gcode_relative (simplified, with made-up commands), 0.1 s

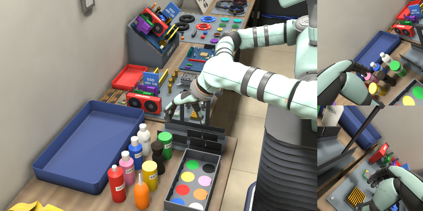R 471 98 52, 0 -1 -100, 100 -1 0, 47, tips 13 9 105, 18 69 105, 3 69 105. L 425 408 233, -6 0 -100, -100 -1 6, 81, tips 13 10 103, 18 -89 104, 3 -90 105. Base. Camera 215 1151 841, 30 -76 -58, -94 -34 -4

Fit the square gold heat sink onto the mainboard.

T1 G91 G1 X-0.3 Y-0.1 Z-3.2
